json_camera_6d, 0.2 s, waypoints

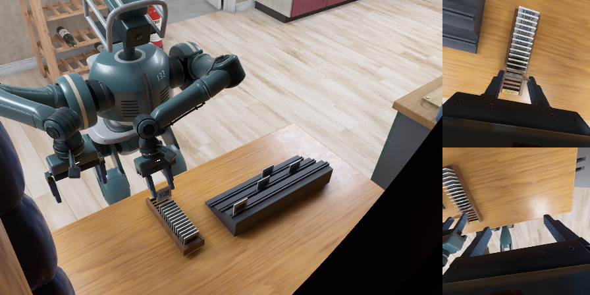R -362 104 1026, -3 75 66, -82 36 -45, 110. L -178 127 1205, 17 89 41, -81 37 -45, 49. Base. Camera 1772, 3 -75 -66
{"right": {"position": [-0.362, 0.104, 1.026], "rotation": [0.576, 0.554, -0.601, -0.817, 0.358, -0.452], "gripper": 0.110}, "left": {"position": [-0.178, 0.127, 1.205], "rotation": [0.557, 0.258, -0.790, -0.813, 0.365, -0.454], "gripper": 0.049}, "base": [0.000, 0.000, 0.000]}

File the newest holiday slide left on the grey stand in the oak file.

{"right": {"position": [-0.362, 0.104, 1.026], "rotation": [0.576, 0.554, -0.601, -0.817, 0.359, -0.452], "gripper": 0.110}, "left": {"position": [-0.177, 0.127, 1.206], "rotation": [0.556, 0.259, -0.790, -0.814, 0.362, -0.454], "gripper": 0.044}, "base": [0.000, 0.000, 0.000]}
